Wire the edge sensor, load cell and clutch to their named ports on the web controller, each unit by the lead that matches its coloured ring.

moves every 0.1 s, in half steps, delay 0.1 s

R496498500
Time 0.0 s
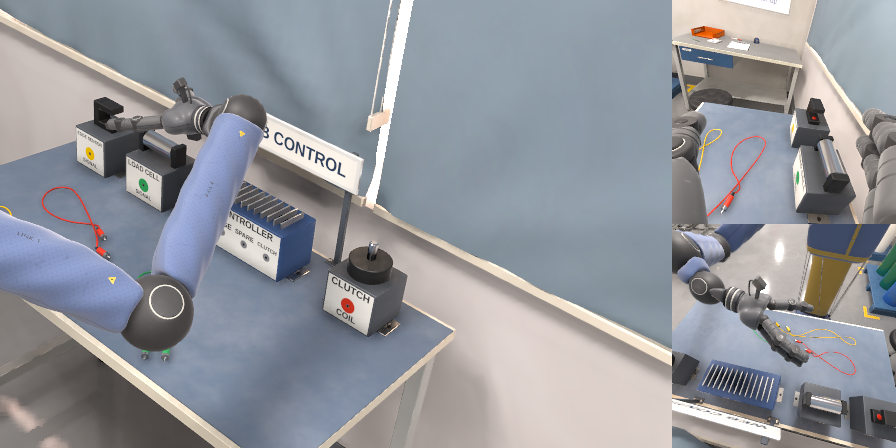C532 R427696656429526565564488576152t500408677i515590678m485590678e456708500

hold
hold
R497496499
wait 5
Rt500501500i500499500m500499500
R496500500499500498500t500509500i500491500m500491500
R495506498496500497500t500512500i500488500m500488500
R493516495492500493500t500511499i500489499m500489499
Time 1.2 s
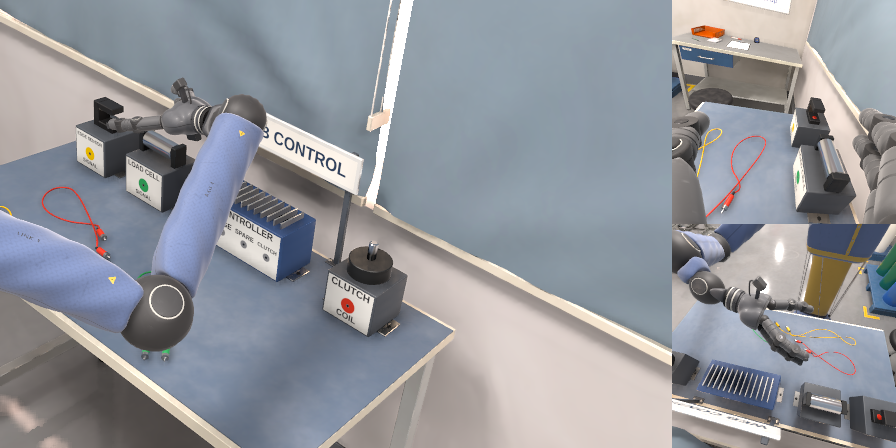C532 R427697656429528564564488576142t500417677i515581679m485581679e457707500

R489526492489500487500t500508499i500490499m500490499
R486538489485500483500t500506500i500489500m500489500
R484548486481500478500t500506500i500488500m500488500
R481556483476500474500t500506500i500488500m500488500e517458503
R478562482473502473500t500507500i500488500m500488500e522442500
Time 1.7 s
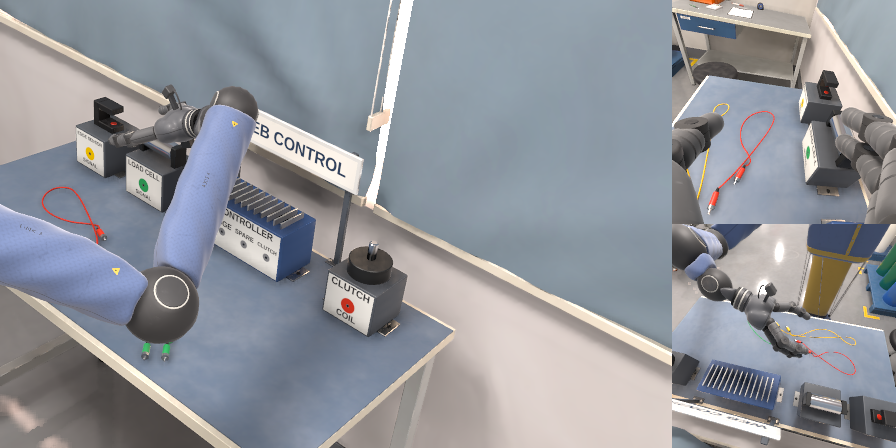C532 R423709652435548559562490578112t500429677i515564678m485564678e459701500

R480564481473502471500t500508500i500488500m500488500e524432504
R480564481473500471500t500509500i500488500m500488500e521432512
R480566481474502470500t500509500i500488497m500488497e517442521
R480566481476502469500t500509500i500488491m500488491e516438523
R480566481476502469500t500510500i500487484m500487484e516430528
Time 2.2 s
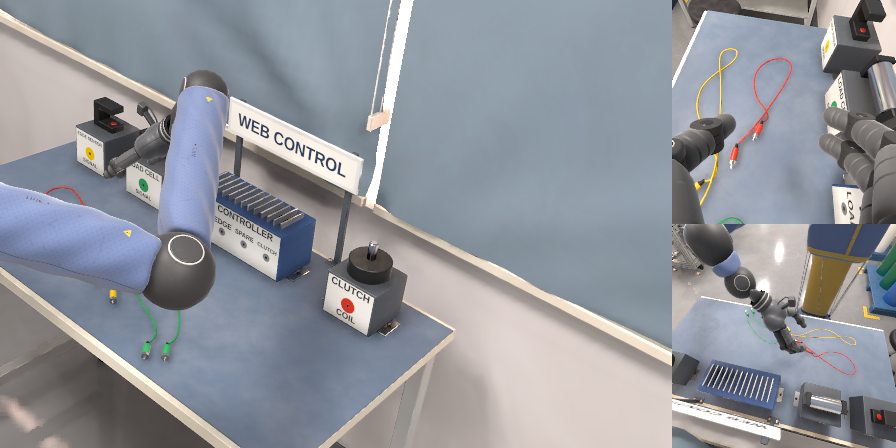C532 R419729647452576545562492578079t500441677i515544674m485544674e464684503

R480566481478504468500t500510500i500488486m500488486e511438537
R477566480476504469500t500511494i500489491m500489491e507444546
R476566483476502469500t500512488i500490497m500490497e504436558
R476564483474502470500t500512484i500494499m500494499e499426576
R475562481473502471500t500512488i500495500m500495500e493424590
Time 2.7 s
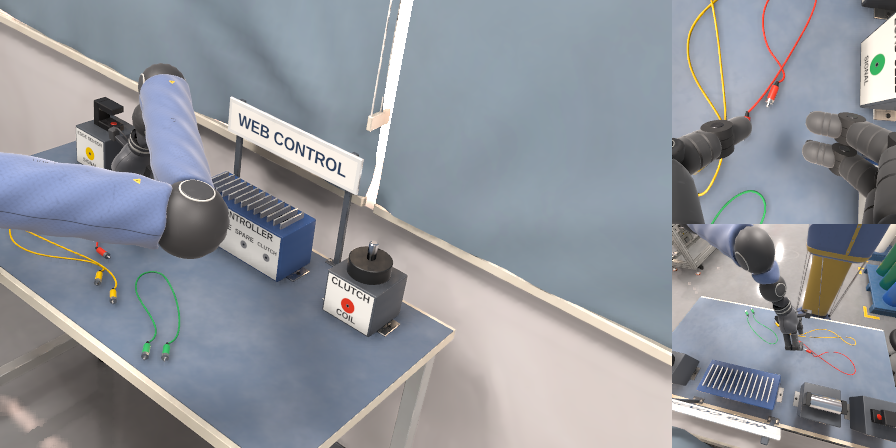C532 R414748642477593527562493578043t500461665i515527660m485527660e466667517

R474556479472502474500t500509493i500496500m500496500e486422596
R475548476473502476500t500507498e479422604
R475540476473502477500t500505500
R475534476478500482500t500505500e474448584
R480524481485500487500e479448561
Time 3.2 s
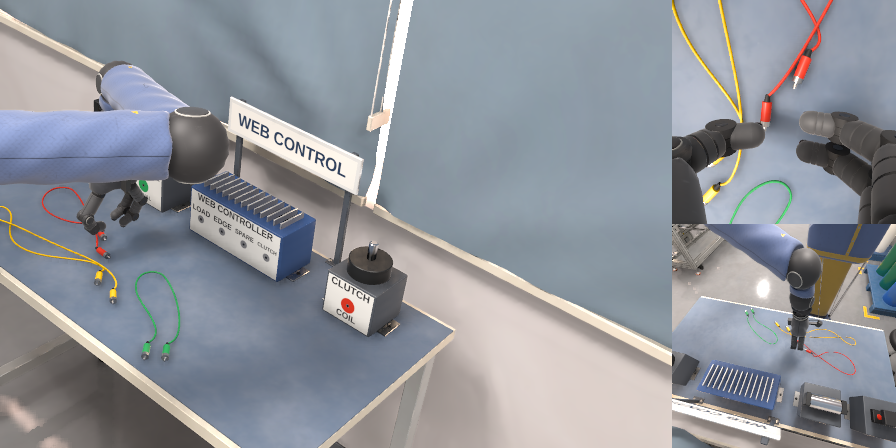C532 R409762636497600504562499578028t500472659i515523660m485523660e461649541

R484512486491500491500t500505498i500498499m500498499e483466542
R488508488494500496500t500501500i500499500m500499500e491482522
R493502495t500502499i500497499m500497499e495484512
Rt500500501i500501501m500501501e496494506
R496500500
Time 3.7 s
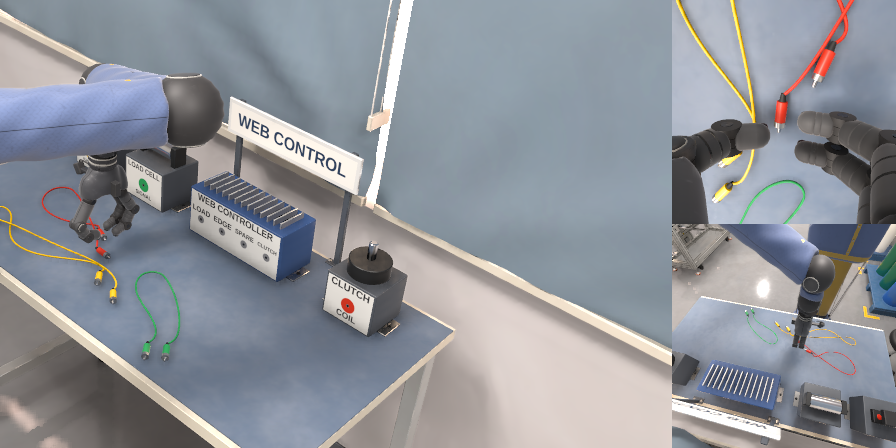C532 R407765633501600499562500578022t500476658i515521659m485521659e459642548

hold
Ri500501500m500501500
hold
hold
R496496500
R496494500
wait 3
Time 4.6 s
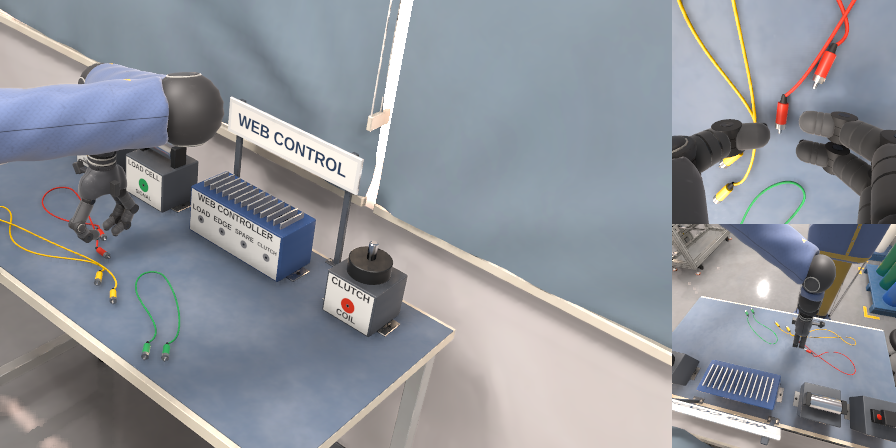C532 R406764633500600499562500578024t500476658i515523660m485523660e459642548

R496504500499502498500t500502500i500499500m500499500
R492510502499504498500t500505498i500496498m500496498
R489524505500506500500t500502499i500498499m500498499
R487534506502508499500t500504499i500496499m500496499
R488540503502508499500t500499501i500500501m500500501
R491536504500506500500t500502500i500498500m500498500e496526511
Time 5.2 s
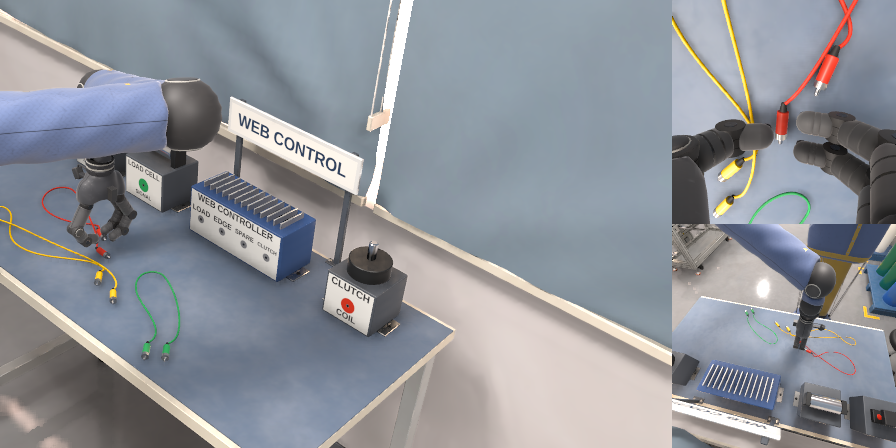C532 R405771634501600499566500575017t500480657i515519659m485519659e458648550

R495530503500504500500t500499501i500501501m500501501e496518511
R496522500t500499501
R497512499
R497504499
hold
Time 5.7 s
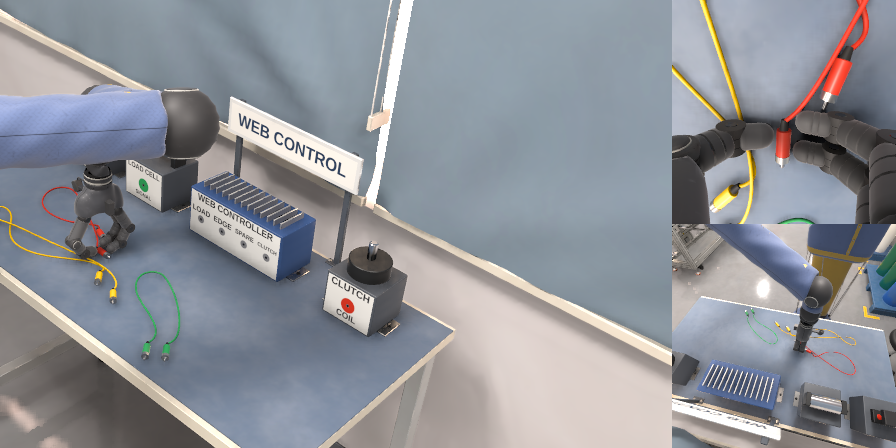C532 R404777635501600499568500573018t500479659i515520660m485520660e457651552

hold
hold
Rt500501500i500499500m500499500
Rt500505500i500495500m500495500
hold
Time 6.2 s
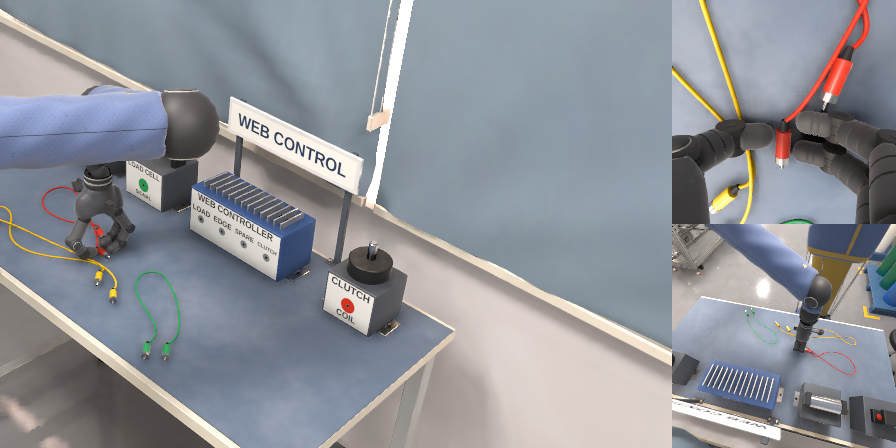C532 R404778635501600500568500573017t500479659i515519660m485519660e457651552

Rt500504500i500495500m500495500
Rt500499500i500495500m500499500
R498500501i500495500m500501500
Ri500495500
Ri500495500
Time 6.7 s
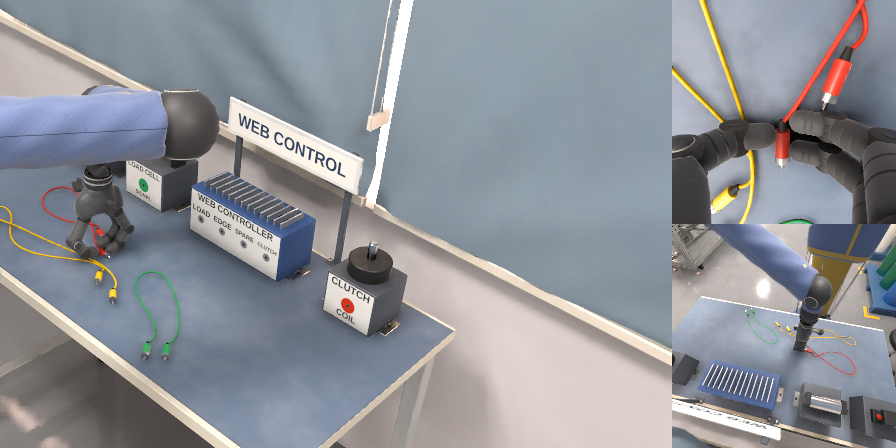C532 R404778635501600500568500573011t500481659i515513660m485516660e457651552

Ri500495500
Ri500495500
Ri500495500
Ri500495500
Ri500494500
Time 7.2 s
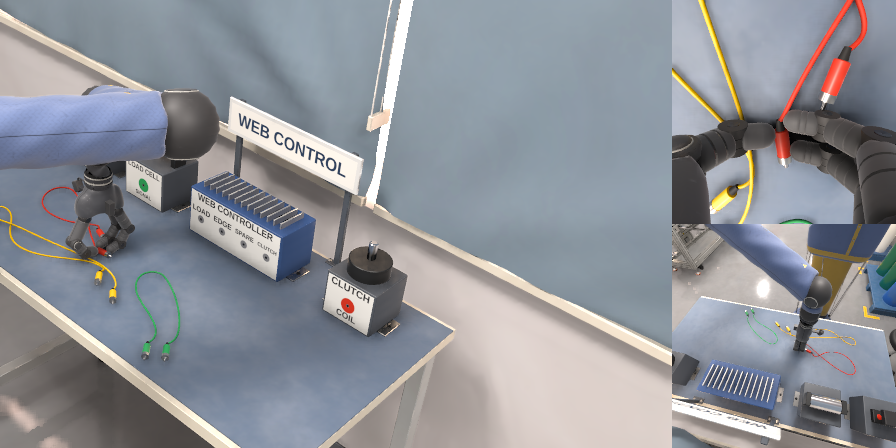C532 R404777635501600500568500573010t500480659i515508661m485517660e457651552

Rt500505498i500497498m500496498
Rt500512494i500493495m500491496
Rt500517490i500489492m500487493
Rt500517490i500487492m500487493
hold
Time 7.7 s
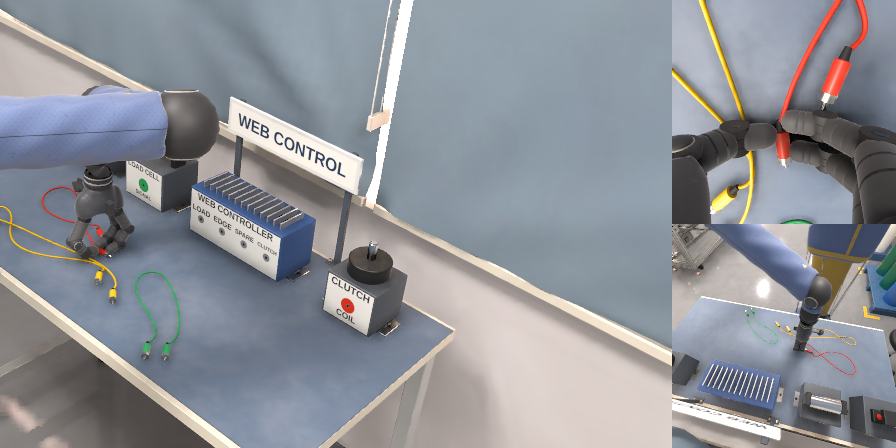C532 R404778635501600500568500573005t500483658i515507660m485515659e457651552

hold
R496496500m500487494
R497494499
R497488499
R500482500502498499500
R504472498505492497500
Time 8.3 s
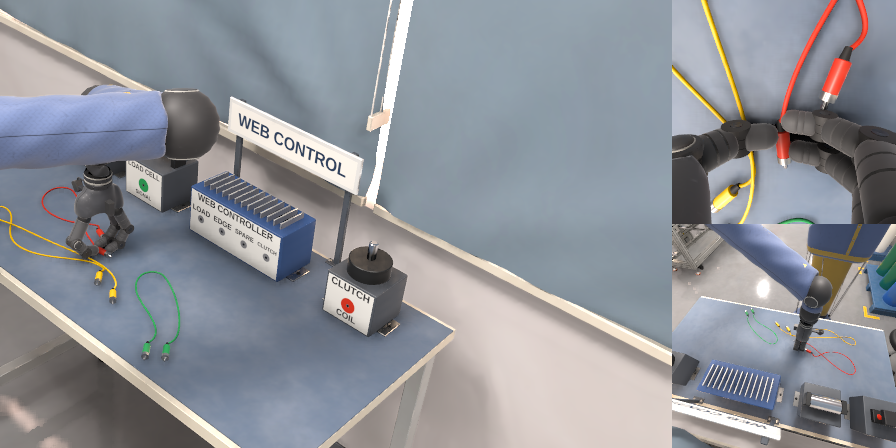C532 R404776635501600500568500574005t500483658i515507660m485515660e457650551

R510462493510486493500
R523452487516476488500
R536450482521468483500e524462435
R553454476524460475500e526462421
R569460469524456468500e530472401
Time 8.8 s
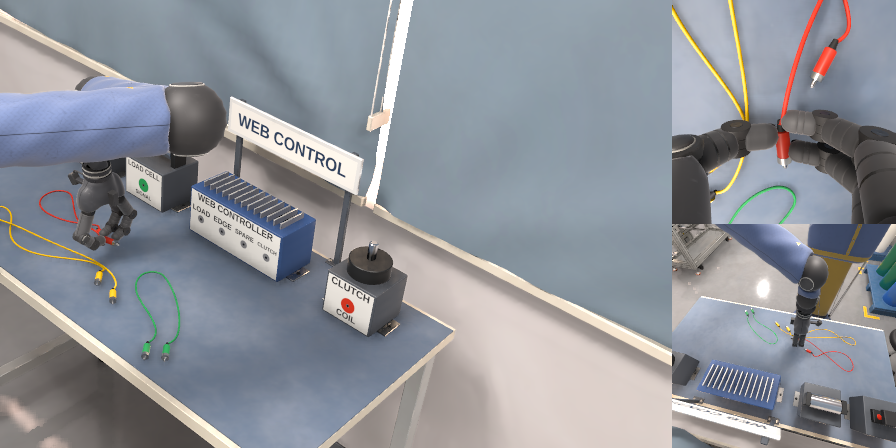C532 R411766632510598515550482585005t500483658i515507660m485515660e462641537

R584472462521454461500e530488392
R596480460517454458500e527500382
R604492458507454459500e522510380
R612494456497456462500e516506387
R613494458486456471500e511494404
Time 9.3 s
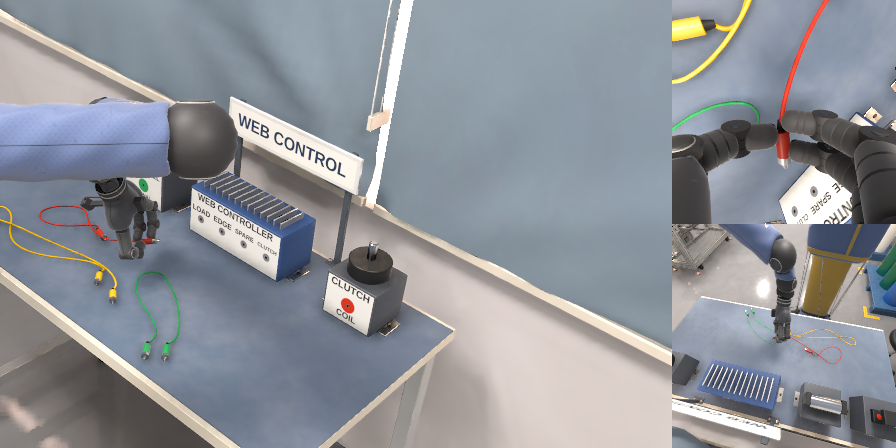C532 R437760622532587536499462592005t500483658i515507660m485515660e468639508

R613496458473456482500e504482422
R615494462463456493500e501476446
R612494465459456502500e498470472
R604496476457454512500
R593500486458452518500
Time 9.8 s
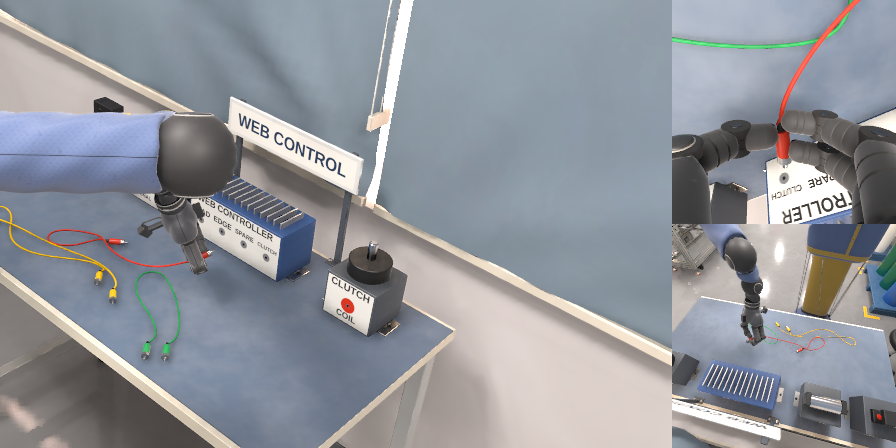C532 R468760611526594523458490590005t500483658i515507660m485515660e468632496

R576506501466456521500
R559512516474460519500
R544516526480468514500e493506581
R530518530487478511500e491508578
R519516526494488505500
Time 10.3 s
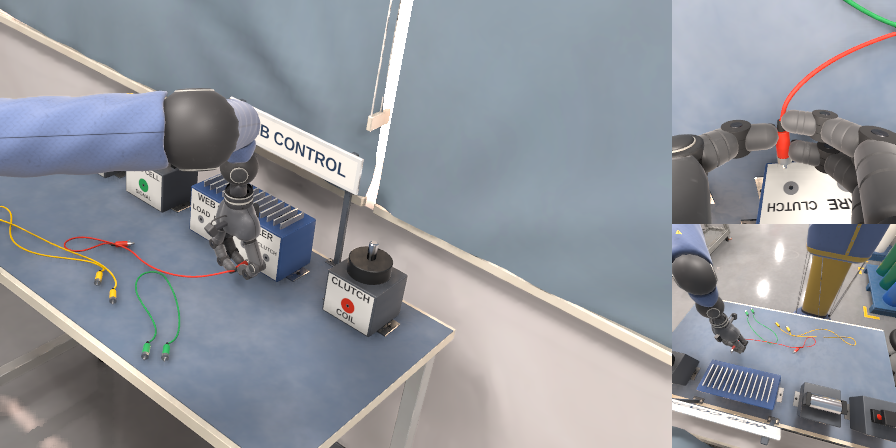C532 R486764613503600504429500570005t500483658i515507660m485515660e467631514

R514510520498494501500
R508506512
R504502505
hold
hold
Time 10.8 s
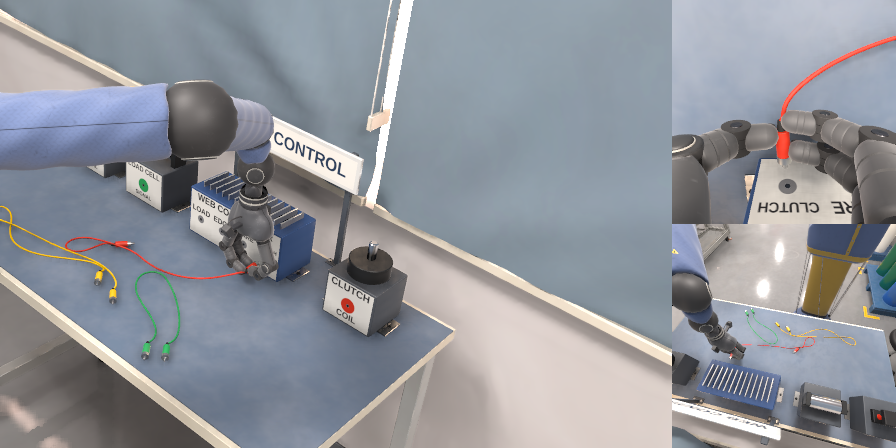C532 R489767616501600502426500567005t500483658i515507660m485515660e466632519

hold
hold
R499498503
R502498508
R504498513
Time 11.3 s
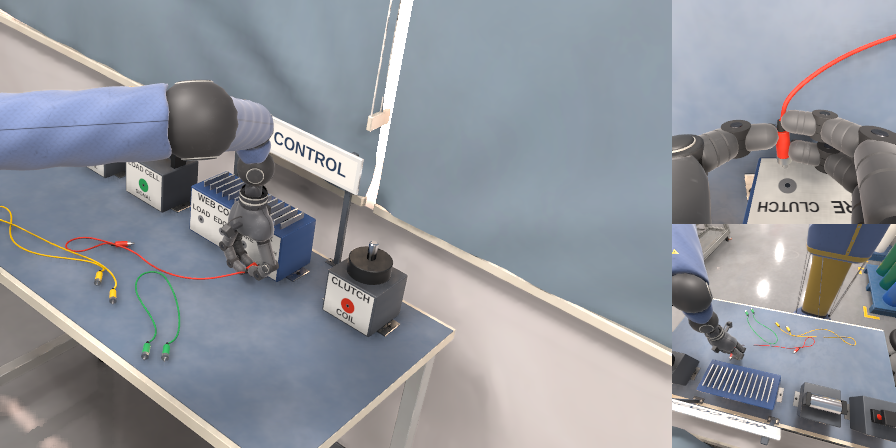C532 R489767617502600502426500567005t500483658i515507660m485515660e466632520

R507496519
R510496520
R508496516499500498500
R506496513
R505496511
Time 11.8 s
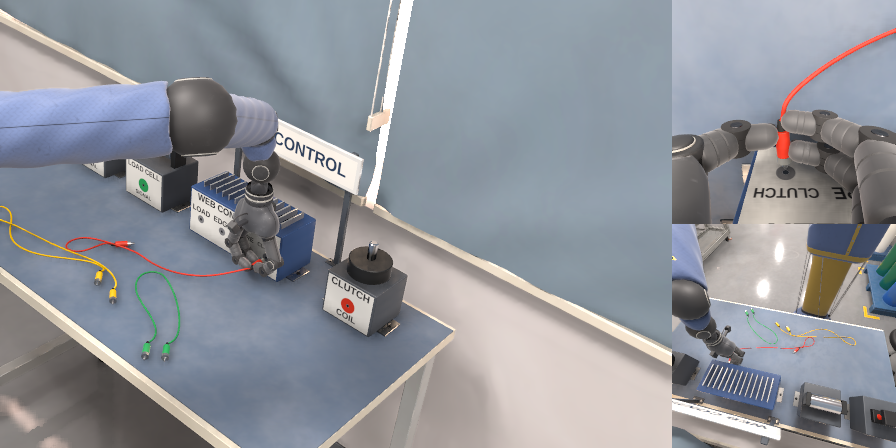C532 R492767621502600502426500567005t500483658i515507660m485515660e465633525

R503496512
R501494511
R499494512
R499494512
R500492513
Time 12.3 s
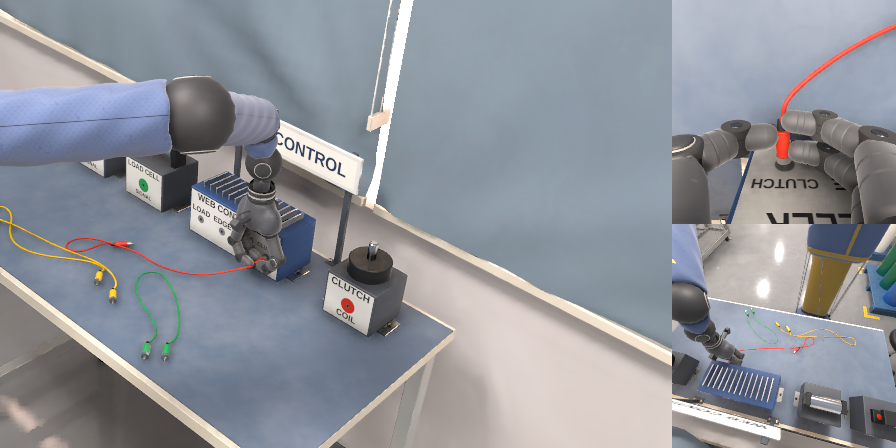C532 R493767623502600501426501567004t500483658i515507660m485514660e465634527

R503492514
R503494514
hold
R501494511
hold
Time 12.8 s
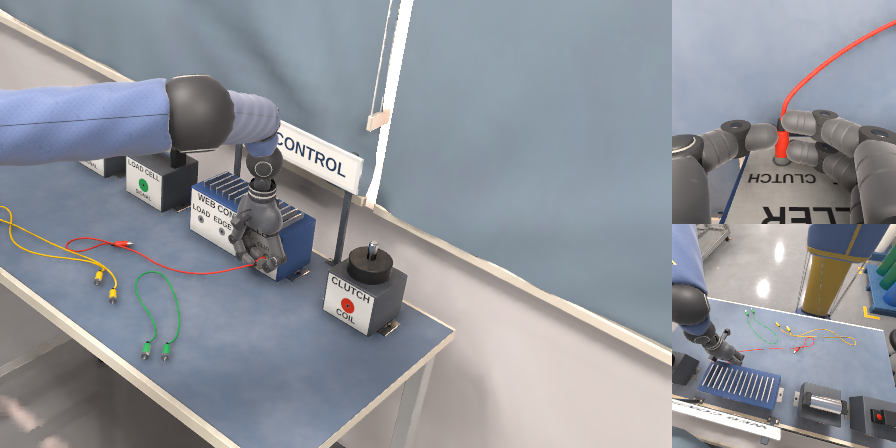C532 R493767624502600502426501567004t500483658i515507660m485513659e464634528

hold
R501494506
R499494503
R496496502
R495496498
Re499500503
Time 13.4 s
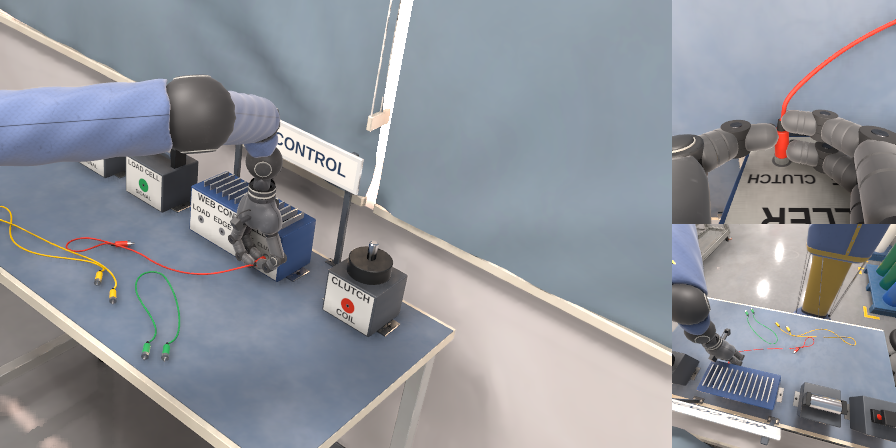C532 R493767624502600502426500567004t500483658i515507660m485513659e465634527

hold
hold
Rt500516491i500486492m500489494
Rt500512494i500492495m500493496
Rt500502498i500504498m500501499
Rt500496501i500512500m500506501
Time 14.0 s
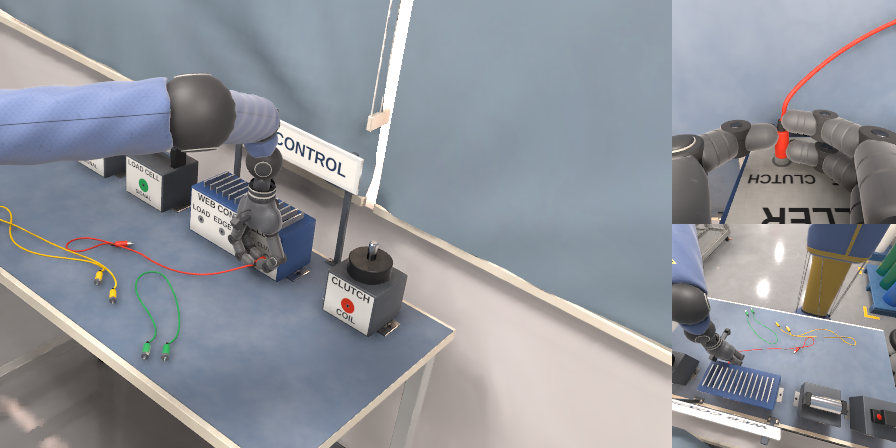C532 R493767624502600502426500567006t500483658i515509660m485514659e465633527

Rt500495501i500512500m500507501
Rt500495501i500510500m500506501
Rt500497500i500504500m500503500
Rt500499500
Rt500501500i500499500
Rm500499500
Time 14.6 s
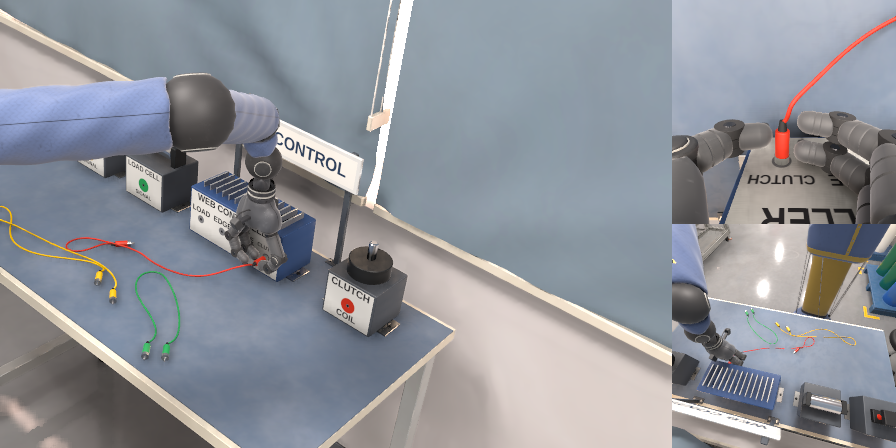C532 R493767624502600502426500567019t500479659i515520660m485520660e464633527

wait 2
R497496499
R496492497
R494486496
R490482494
R483478488500498500500
R477474485502494499500
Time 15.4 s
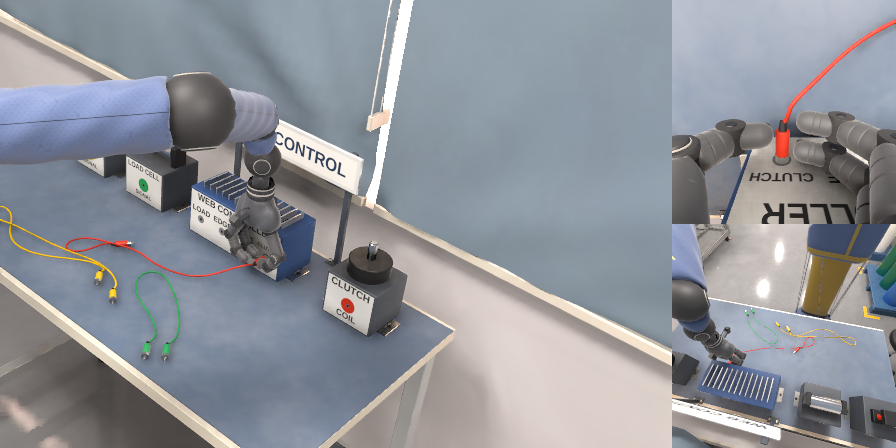C532 R492764623502600502426500567019t500479659i515520660m485520660e465631524

R468470480504488494500
R459470475506478490500e506476453
R447476479510466484500e505472446
R438484486513456476500e509498440
R428492499514446469500e511524441
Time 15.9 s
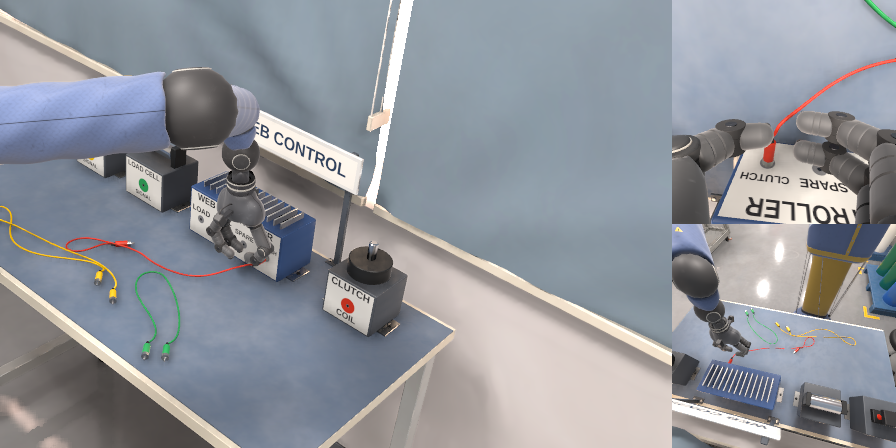C532 R482758618512599509414505550019t500479659i515520660m485520660e466625510

R426498507516442463500e508518456
R420504519511440463500
R415506526504440467500
R415508530495440476500e502530519
R417508531486440485500e501528529
